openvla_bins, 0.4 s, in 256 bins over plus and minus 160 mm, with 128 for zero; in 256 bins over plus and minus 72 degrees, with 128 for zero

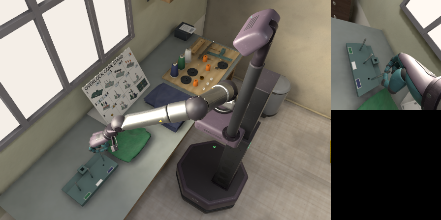R -327 207 1343, -7 61 79, -99 6 -13, 0, tips 17 35 106, 19 54 108, 6 45 63, -10 43 56, -22 42 50. Base. Camera 1363, 1 -61 -79

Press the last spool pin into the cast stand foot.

127 137 137 128 127 127 0 128 128 128 128 128 128 128 128 128 128 128 128 128 128 128 128 128 128
